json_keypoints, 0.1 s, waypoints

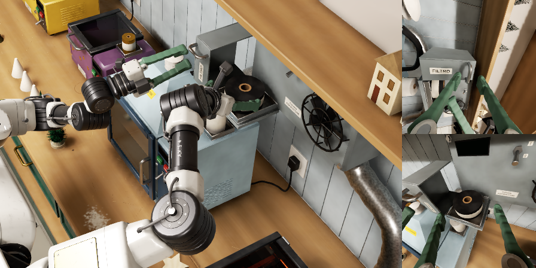R 763 -37 520, 75 40 -52, 47 -88 0, 124. L 705 121 559, 96 -14 24, -24 -3 97, 42. Camera -34 -1066 1650, 40 59 -70, 85 -53 4
{"right": {"points": [672.5, -85.2, 582.6, 729.4, 26.2, 519.9, 796.7, -101.1, 520.1]}, "left": {"points": [589.6, 138.1, 530.8, 697.3, 119.9, 589.3, 712.5, 121.8, 529.3]}}

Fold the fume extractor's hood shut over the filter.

{"right": {"points": [625.4, -161.2, 593.3, 681.8, -49.9, 529.8, 749.3, -177.1, 530.1]}, "left": {"points": [598.5, 138.1, 533.0, 706.2, 119.1, 591.3, 721.3, 121.6, 531.3]}}
